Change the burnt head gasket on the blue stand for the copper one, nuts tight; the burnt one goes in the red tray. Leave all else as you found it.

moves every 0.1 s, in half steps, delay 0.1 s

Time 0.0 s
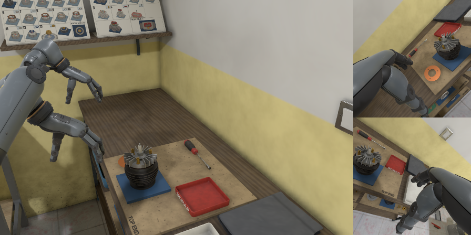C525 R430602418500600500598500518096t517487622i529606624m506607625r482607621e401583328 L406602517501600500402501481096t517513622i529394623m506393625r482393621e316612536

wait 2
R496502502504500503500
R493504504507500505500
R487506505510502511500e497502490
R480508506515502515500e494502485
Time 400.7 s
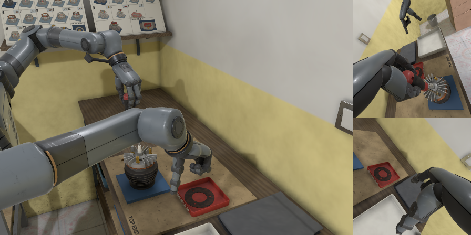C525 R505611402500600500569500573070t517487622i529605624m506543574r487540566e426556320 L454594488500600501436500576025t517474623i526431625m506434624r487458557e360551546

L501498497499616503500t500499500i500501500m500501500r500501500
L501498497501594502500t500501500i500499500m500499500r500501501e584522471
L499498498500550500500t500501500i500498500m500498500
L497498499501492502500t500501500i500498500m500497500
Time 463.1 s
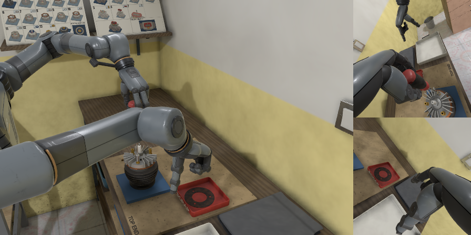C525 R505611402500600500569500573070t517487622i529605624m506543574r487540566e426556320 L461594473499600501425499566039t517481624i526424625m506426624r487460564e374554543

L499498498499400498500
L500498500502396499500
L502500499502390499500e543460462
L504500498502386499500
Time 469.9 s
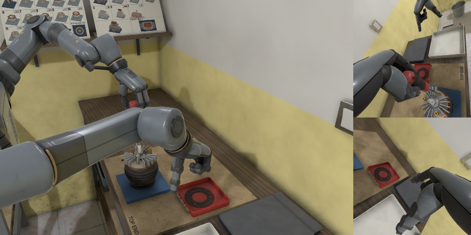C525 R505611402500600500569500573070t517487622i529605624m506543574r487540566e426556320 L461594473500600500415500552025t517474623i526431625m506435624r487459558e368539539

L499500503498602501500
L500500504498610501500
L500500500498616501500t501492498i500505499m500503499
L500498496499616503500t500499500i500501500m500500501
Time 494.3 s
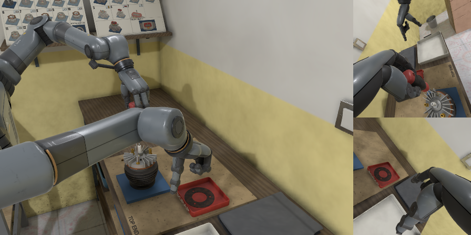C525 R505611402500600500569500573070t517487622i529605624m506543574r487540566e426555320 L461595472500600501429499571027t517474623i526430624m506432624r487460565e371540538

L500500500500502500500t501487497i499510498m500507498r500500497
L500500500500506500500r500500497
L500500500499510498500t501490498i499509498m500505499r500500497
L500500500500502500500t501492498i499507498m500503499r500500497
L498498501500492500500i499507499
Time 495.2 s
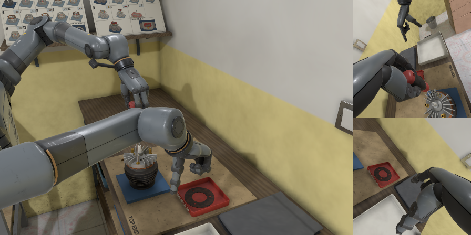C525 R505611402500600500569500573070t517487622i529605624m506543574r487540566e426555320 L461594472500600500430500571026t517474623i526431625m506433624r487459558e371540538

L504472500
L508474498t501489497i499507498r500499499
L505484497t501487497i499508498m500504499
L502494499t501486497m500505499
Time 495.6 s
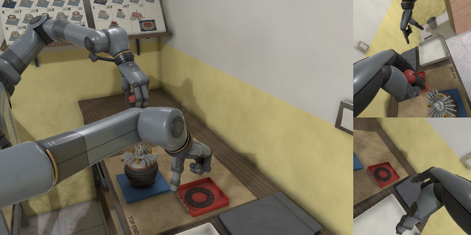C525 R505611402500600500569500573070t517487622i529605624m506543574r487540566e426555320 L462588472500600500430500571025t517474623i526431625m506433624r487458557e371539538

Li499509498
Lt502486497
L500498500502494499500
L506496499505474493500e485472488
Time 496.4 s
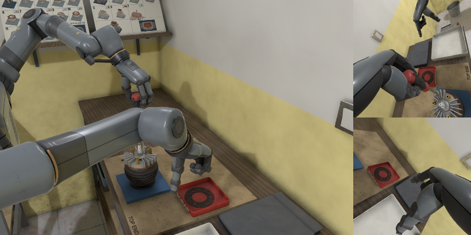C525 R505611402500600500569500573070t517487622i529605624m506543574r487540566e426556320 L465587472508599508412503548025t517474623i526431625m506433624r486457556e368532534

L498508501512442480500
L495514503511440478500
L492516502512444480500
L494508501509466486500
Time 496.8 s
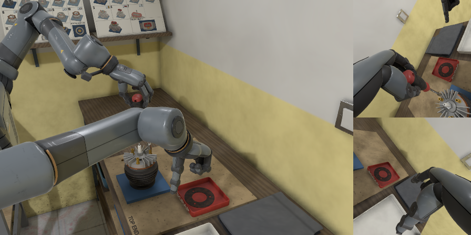C525 R505611402500600500569500573070t517487622i529605624m506543574r487540566e426556320 L465588472516596522401515507025t517474623i526431625m506433624r486457556e370527528

hold
hold
hold
hold
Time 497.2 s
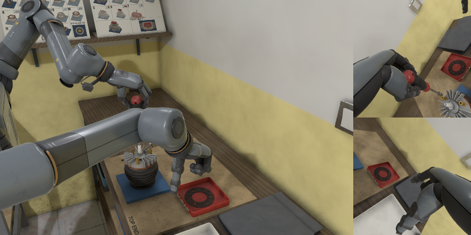C525 R505611402500600500569500573070t517487622i529605624m506543574r487540566e426556320 L464589472518594528402521493025t517474623i526431625m506433624r486457556e374525525

hold
L505498497502486499500
L512498496504470498500e531482461
L513500495504466498500e537480451
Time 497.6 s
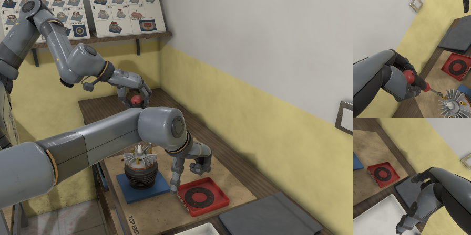C525 R505611402500600500569500573070t517487622i529605624m506543574r487540566e426556320 L464589473517594529403521489025t517474623i526431625m506433624r486457556e375525524

L512500496504468498500
L506498499502480499500
hold
Lt503487497
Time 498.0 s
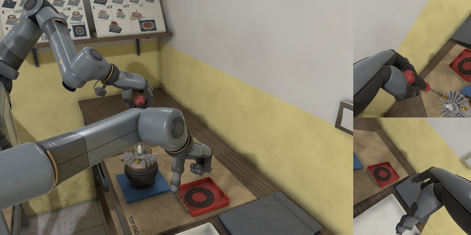C525 R505611402500600500569500573070t517487622i529605624m506543574r487540566e426555320 L467589472511593534408522469025t517474623i526431625m506433624r486457556e381522516

L498500501
hold
L497502495
L495504494501502502500
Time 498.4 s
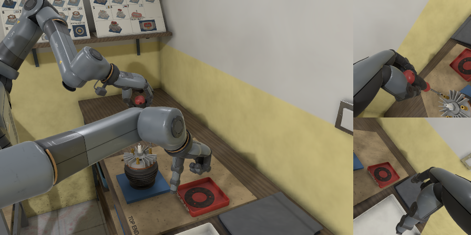C525 R505611403500600500569500573070t517487622i529605624m506543574r487540566e426555320 L466589472511594534408522469025t518474623i526431625m506434624r486457556e382522516

L492504493
L493506495500502500500
L495508496
L495510496500502500500
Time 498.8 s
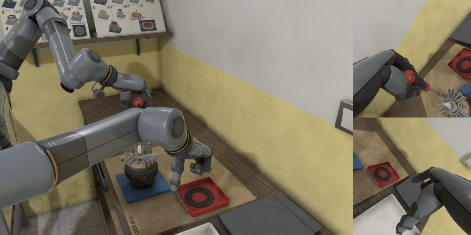C525 R505611402500600500569500573070t517487622i529605624m506543574r487540566e426555320 L465591471511593534407522470025t518474623i526431625m506434624r486457556e382522516

L495510496
L497510499
L500510500
L500510500
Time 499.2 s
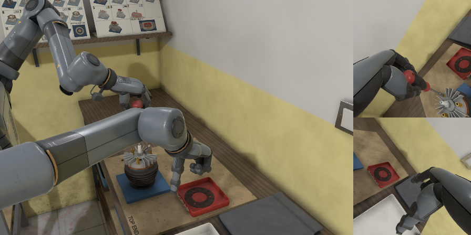C525 R505611402500600500569500573070t517487622i529605624m506543574r487540566e426556320 L465593470511594534407522471025t518474623i526431625m506434624r486457556e382523516

L499498503
hold
hold
hold
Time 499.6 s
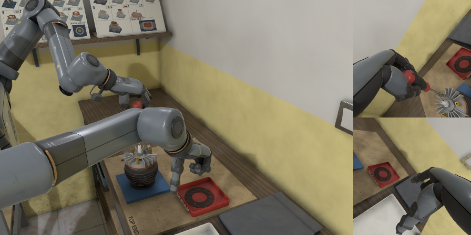C525 R505611402500600500569500573070t517487622i529605624m506543574r487540566e426556320 L464593470511593534407522471025t518474623i526431625m506434624r486457556e383523516

hold
Lt501487497m500505498
L501500497
L506500495504500503500
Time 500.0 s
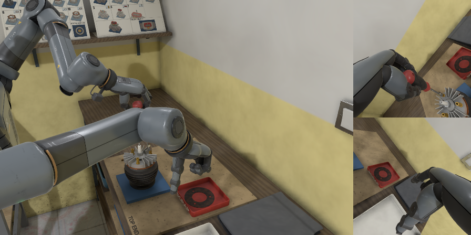C525 R505611402500600500569500573070t517487622i529605624m506543574r487540566e426556320 L465593470511594534407522471025t518474623i526431625m506434624r486457556e383523516

L510500497506498503500
L509496504
L505496506
L499496507
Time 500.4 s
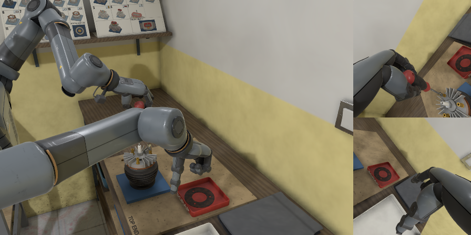C525 R505611402500600500569500573070t517487622i529605624m506543574r487540566e426556320 L466593470509593536407521471025t518474623i526431625m506434624r486457556e384523514

hold
L498500501
L503500510494500501500
L509496529484500504500
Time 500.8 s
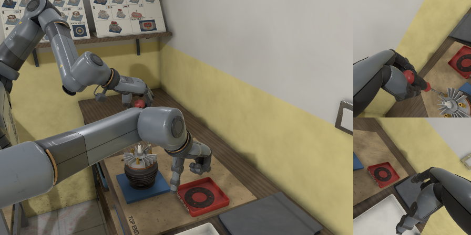C525 R505611403500600500569500573070t517487622i529605624m506543574r487540566e426555320 L466593471509593536407521470025t518474623i526431625m506434624r486457556e384523514

L513492545473494505500
L514494552468480503500
L513498554469488505500
L514500552472528510500e453530556
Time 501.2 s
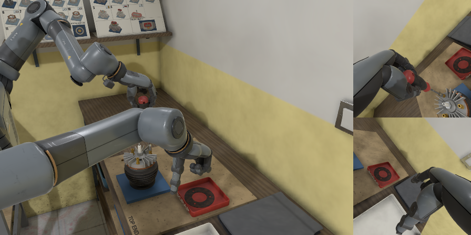C525 R505611402500600500569500573070t517487622i529605624m506543574r487540566e426556320 L469592479505598520409512461025t517474623i526431625m506434624r486457556e379526523

L512500541478546509500
L506498524490530503500
L501498506497510499500
hold
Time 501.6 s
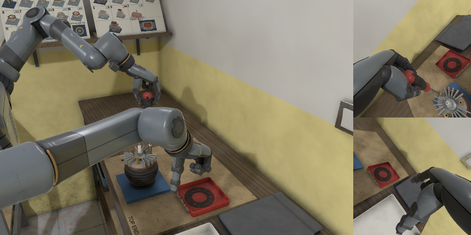C525 R505611403500600500569500573070t517487622i529605624m506543574r487540566e426556320 L471592487501600504402501480025t517474623i526431625m506434624r486457556e372532532

L500498496
hold
L499500503
L499504503
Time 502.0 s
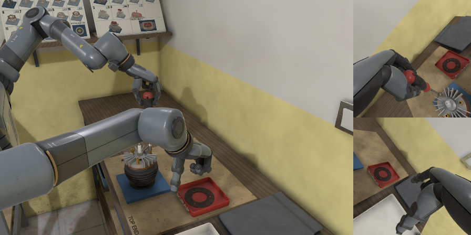C525 R505611402500600500569500573070t517487622i529605624m506543574r487540566e426556320 L471592486501600504402502480025t517474623i526431625m506434624r486457556e372532532

L498508501
L499512498
L499512498
L500512500
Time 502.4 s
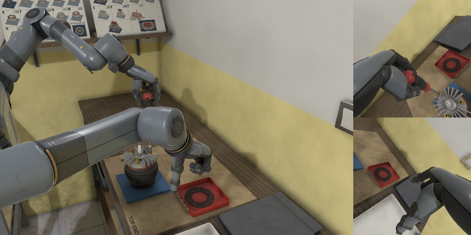C525 R505611402500600500569500573070t517487622i529605624m506543574r487540566e426556320 L471593486501600503402502480025t517474623i526431625m506434624r486457556e372533533

L501500502
hold
hold
L500500500t500487496
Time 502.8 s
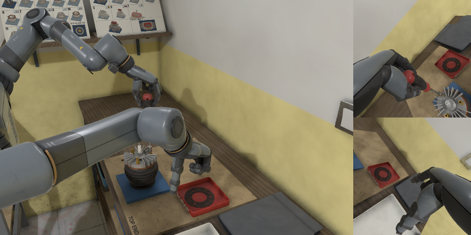C525 R505611402500600500569500573070t517487622i529605624m506543574r487540566e426556320 L471593486501600503402502480025t517474623i526431625m506434624r486457556e372533533

hold
hold
hold
L500500500497540504500
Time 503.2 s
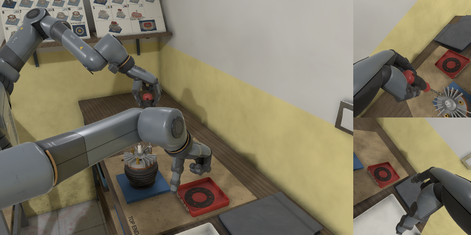C525 R505611402500600500569500573070t517487622i529605624m506543574r487540566e426556320 L471593486501600504402502480025t516474623i525431625m506434624r486457556e372533533

L500498500494578505500
L500498504493592504500
L500498504496592500500e506560533
L500498500497594499500e528586533
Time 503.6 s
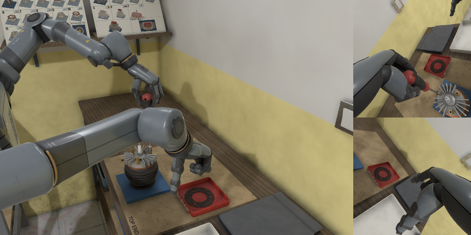C525 R505611402500600500569500573070t517487622i529605624m506543574r487540566e426556320 L471593486499600501403499525025t516474623i525432625m506434624r486457556e369538538

L500498500498600501500t502486497
L500498500498604501500
L499498498498606501500
L499500498498606501500t501493498i500504499m500502499
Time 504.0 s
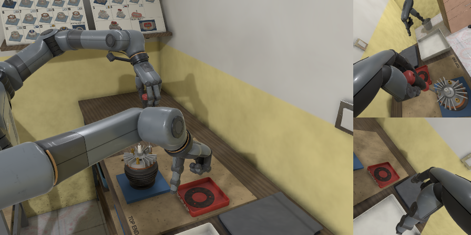C525 R505611402500600500569500573070t517487622i529605624m506543574r487540566e426556320 L471593487500600501444500583025t517474623i525432625m506434624r486457556e378553541

L500500500498604501500t499500500i500501500m500501500
L501498497499580503500t500501500i500499500m500499500
L502498495501538502500t500501500i500498500m500498500e536500470
L501500497503492501500t500501500i500497500m500497500
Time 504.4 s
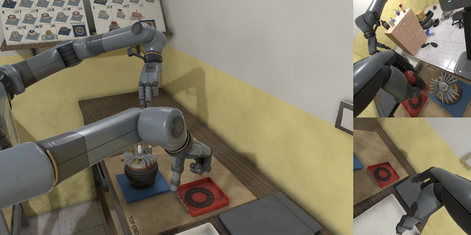C525 R505611402500600500569500573070t517487622i529605624m506543574r487540566e426556320 L471593486500600499512501599027t517476624i526431625m506434624r486457556e394561532

L498498501502450499500t500502500i500497500m500497500
L496500502500424500500t500505500i500496500m500494500r500501504e439484543
L496500502500416500500r500502506
L498498501500416500500t500494500i500505500m500504501r500502509
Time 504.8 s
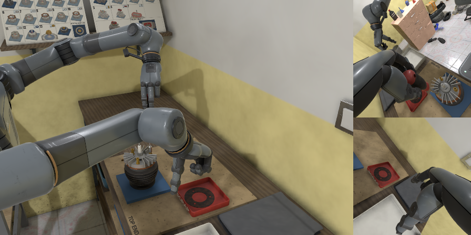C525 R505611402500600500569500573070t517487622i529605624m506543574r487540566e426556320 L471593486500600500484500599034t517478624i526427625m506429624r487458557e388559537

L501498497500416500500t500494500m500505501r500501507e439462521
L501500497499434498500t500494500
L499500498499470498500t501500500i500501500m500502500
L498500501500512500500t501494499i500504499m500503499r500500499
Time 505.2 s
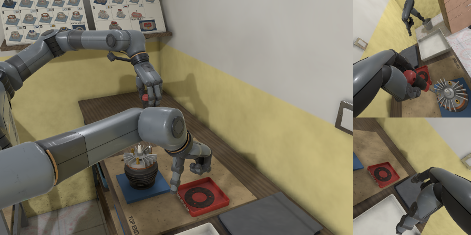C525 R505611402500600500569500573070t517487622i529605624m506543574r487540566e426556320 L471593486499600500433500574029t516476624i526430625m506432625r487460566e376552542

L501500502500552500500t502488497i499507498m500505498r500500497
L503500501500574500500t502484496i499509498m500506498
L502500499500584500500m500504498r500500497e562526472
L501500497500586500500t501485497i499510498m500504499r500500497
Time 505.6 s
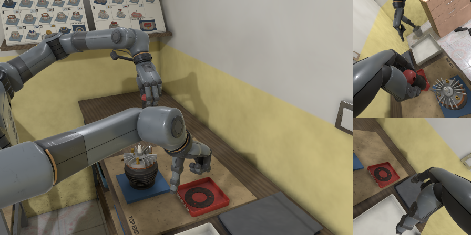C525 R505611403500600500569500573070t517487622i529605624m506543574r487540566e426556320 L471593486500600500457500590025t517474623i526430625m506435624r487460564e382556540

L499498498498586501500i499511498r500500497
L498500501498566501500r500500497
L500500500500532500500t502486496r500500497
hold
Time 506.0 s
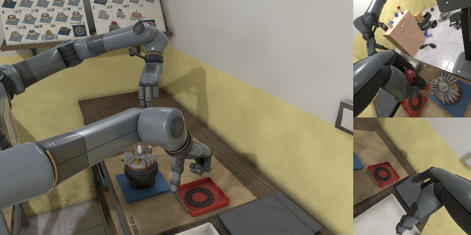C525 R505611402500600500569500573070t517487622i529605624m506543574r487540566e426556320 L471593486500600499514501599024t516473623i526430625m506436624r487460561e395561532

Lt502488497i499510498r500499498
Lt502491498i499509498m500502499r500499498
Lt501495499i500504499m500501499r500500499
L500500500500498500500t500499500i500501500m500500501r500501501
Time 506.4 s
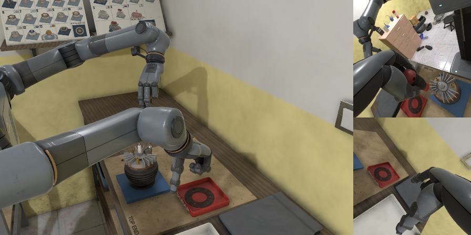C525 R505611402500600500569500573070t517487622i529605624m506543574r487540566e426556320 L471593486500600500517500598024t516473623i526430625m506436624r487459558e396561531

L500500500502472499500t500501500i500499500m500499500e478488518
L498500501503430501500t500501500i500498500m500498500
L497500504500400500500t500502500i500498500m500497500e419472552
L497500504499388498500t500502500i500497500m500497500
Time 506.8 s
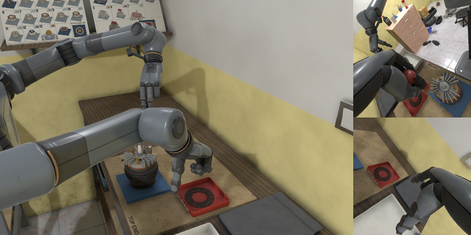C525 R505611402499600500569500573070t517487622i529605624m506543574r487540566e426555320 L472593486499600501493499600028t516475624i526428625m506434624r487460559e390559535

L496498502499390498500t500506500i500496500m500493500r500500503
L498498496499396498500t501505500i500498499m500493500r500500505e432438509
L500500496502404499500r500500506
L501500497502406499500r500500505
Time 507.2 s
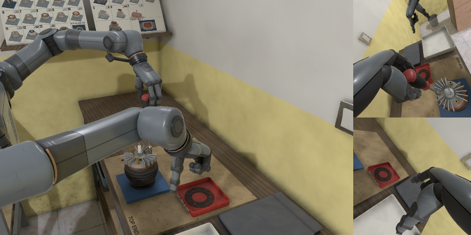C525 R504611403500600500569500573070t517487622i529605624m506543574r487540566e426556320 L471593487499600500423499564037t516480624i526424625m506427624r487460561e374549541

L502500499501404497500
L500500500501398497500
L500500500502392499500e532462463
L502500499502388499500
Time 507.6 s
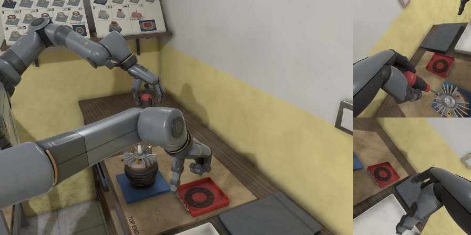C525 R505611402500600500569500573070t517487622i529605624m506543574r487540566e426556320 L471593486499600500400499497040t517481624i526425624m506425624r487460566e372541538

L504498498502386499500e564462437
L501498497502386499500
L499498498503386501500t500499500e571470415
L498500501503386501500t500493500i499506500m500506500e569478407
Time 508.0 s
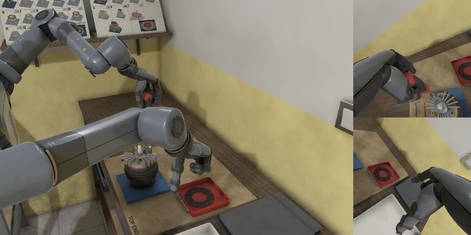C525 R505611402500600500569500573070t517487622i529605624m506543574r487540566e426555320 L471593486500600499435499424040t517481624i526425624m506425624r487460566e384533526

L500500500503388501500t500490500i499511500m500511500e565490409
L499500498503422501500t500495500e542492430
Lt500501500i500499500m500505500e514488461
L497500499499526503500t501495499i500501500m500499500
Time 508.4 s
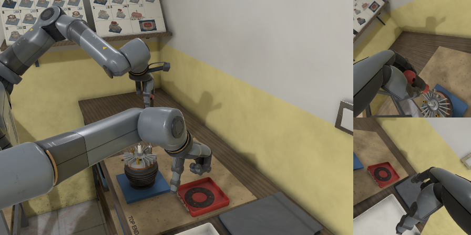C525 R505611402500600500569500573070t517487622i529605624m506543574r487540566e426556320 L472593486501600500504500400027t516476624i526431625m506434624r487460566e396530508

L496500502499576503500t502487497i500504499m500501499r500500498
L496500505498604501500t502484496i499507498m500503498r500500497
L497500504497612499500t501485496i499509498m500505498
L500500500497614499500i499510498m500505498r500500497
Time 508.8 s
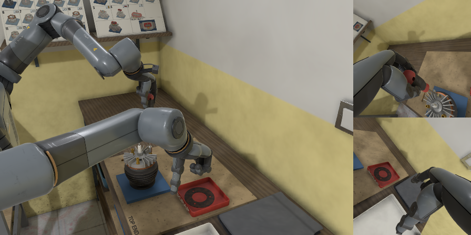C525 R505611402500600500569500573070t517487622i529605624m506543574r487540566e426556320 L471593486499600500461500408025t517474623i526430625m506434624r487460565e389529516

L499500498500614500500r500500497e430530578
L499500498500614500500
L500500500498612501500r500500497e447534553
L499500503497604499500
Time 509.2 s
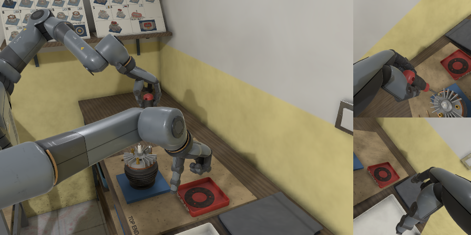C525 R505611402500600500569500573070t517487622i529605624m506543574r487540566e426556320 L471593486499600501405500468025t516473623i526430625m506435624r487460561e375535533

L501500502497596499500
L503500501498594501500r500499498e504550525
L502500499498596501500e527580526
L502500499498598501500e547598520
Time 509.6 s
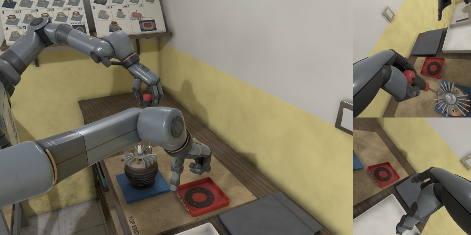C525 R505611402500600500569500573070t517487622i529605624m506543574r487540566e426555320 L471593486500600501409499541025t516474623i526430625m506435624r487460558e371543540

L501500502496604502500r500499499
L499500503497610504500t501488497i499508498
L499500498499614503500t501495499i500503499m500502499
L500500496498612501500t500501500i500499500m500499500r500501501
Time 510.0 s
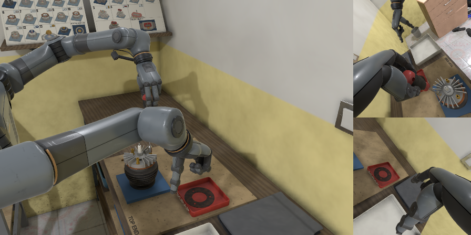C525 R505611403500600500569500573070t517487622i529605624m506543574r487540566e426555320 L471593487500600501462499593025t516474623i526430625m506435624r487458557e383560540

L501500497498576501500t500501500i500499500
L499500498499528503500t500501500i500498500m500498500
L496500502501468502500t500502500i500498500m500497500e474486518
L495500503503418501500t500505500i500496500m500495500
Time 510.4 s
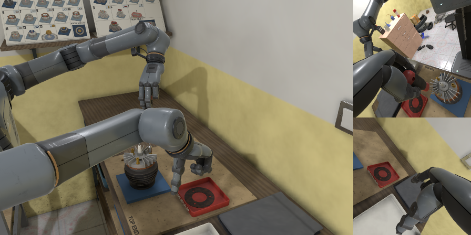C525 R505611402499600500569500573070t517487622i529605624m506543574r487540566e426556320 L472593486500600500516500599028t516476623i526428625m506433624r487459558e396564531

L495498503503392501500t500505500i500496500m500493500r500501504
L498498501500386500500t500504500i500499500m500495501r500501506
L501498497499392498500m500497501r500501506e425458528
L501500497499396498500r500500505
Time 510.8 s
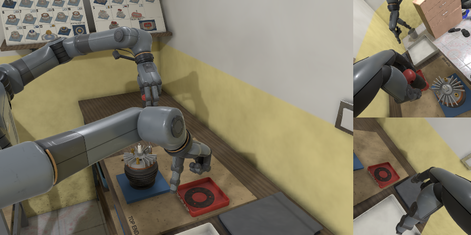C525 R504611403500600500569500573070t517487622i529605624m506543574r487540566e426556320 L471593487499600501448498585039t516480623i526424625m506426624r487460561e381558541

L501500497499400498500
L499500498501400497500
L499500498502398499500
L499500498502394499500e526466473
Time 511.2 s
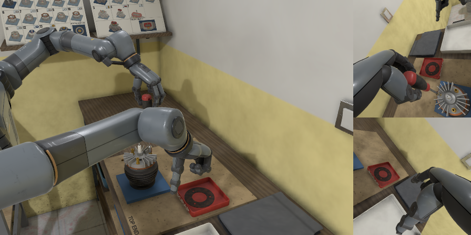C525 R505611402500600500569500573070t517487622i529605624m506543574r487540566e426555320 L471593486499600500404499526039t516481623i526425625m506425625r487460566e372550542

L501500497502390499500
L502498499502386499500
L502498499502384499500e573468437
L502500499502386499500
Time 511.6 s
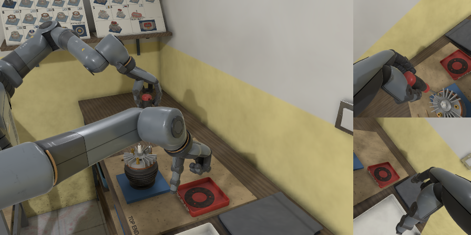C525 R505611402500600500569500573070t517487622i529605624m506543574r487540566e426556320 L471593486499600499415499448039t516481623i526425625m506425625r487460566e381544535

L500500500503386501500t500496500i500504500m500504500e574476418
L499502498504386503500t500491500i499510500m500510500e559454397
L499498498503400501500t501498500i500501500m500501500e541448397
L498494496503444501500t501492499i500503499m500503499r500499499
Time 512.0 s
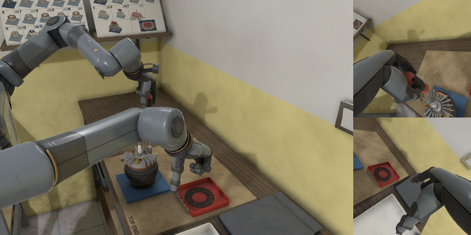C525 R505611402500600500569500573070t517487622i529605624m506543574r487540566e426556320 L471594486500600499483499402031t516478623i526429625m506430625r487460566e395536517

L497496499503498501500t502487497i500506498m500504498r500500497
L497500504500554500500t501484496i499508498m500508497
L498500505498594501500t501487497i499508499r500500497e445492563
L497500504498610501500m500507498r500500497
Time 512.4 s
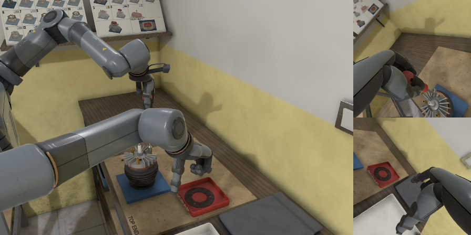C525 R505611402499600500569500573070t517487622i529605624m506543574r487540566e426556320 L472593486500600500490500401026t517473623i526430624m506431624r487460564e395533513

L497500499498614501500r500500497
L499500498498616501500t501487497r500500497e424524579
L500500500497616499500
L498502501497614499500r500499497e436534559
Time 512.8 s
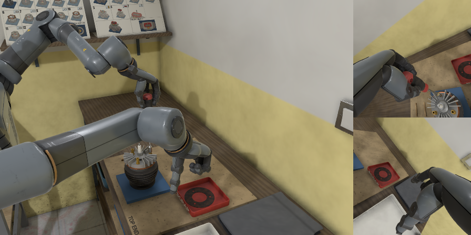C525 R505611402500600500569500573070t517487622i529605624m506543574r487540566e426556320 L471593486499600500420499440025t517474623i525431625m506432624r487460560e381535529

L499502503499612498500
L498500501499606498500
L501500502498600501500r500499499
L504500500498596501500e517558520
